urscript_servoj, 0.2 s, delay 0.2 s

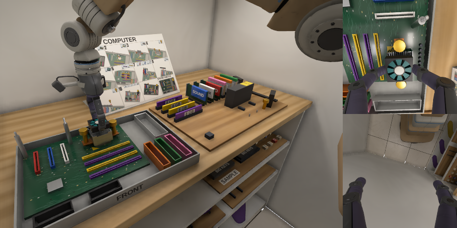R joints 153 3 -146 69 -85 72 35, 404 -243 379, 0 0 -100, 0 100 0, 126, tips 0 -74 146, 0 74 147. L joints 30 123 -119 73 -6 45 -38, -106 746 82, -1 0 -100, 31 95 0, 43, tips 0 29 145, 0 -30 146. Torso joints 479. Base. Camera -356 288 378, 70 53 -49, 61 -79 2
servoj([2.6625, 0.0590, -2.5505, 1.1966, -1.4795, 1.2532, 0.6066]) # right
rq_move(0) # right
set_thumb([0.000, -0.074, 0.146]) # right
set_index([0.000, 0.074, 0.147]) # right
servoj([0.5308, 2.1500, -2.0747, 1.2774, -0.1068, 0.7848, -0.6554]) # left
rq_move(169) # left
set_thumb([0.000, 0.029, 0.145]) # left
set_index([0.000, -0.030, 0.146]) # left
set_torso([0.479])
set_base([0.000, 0.000, 0.0000])

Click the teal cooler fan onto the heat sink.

servoj([0.5924, 2.1135, -2.1275, 1.2424, -0.0957, 0.7751, -0.6557]) # left
rq_move(198) # left
set_thumb([0.000, -0.007, 0.128]) # left
set_index([0.000, 0.022, 0.117]) # left
set_base([0.000, 0.000, -0.0001])
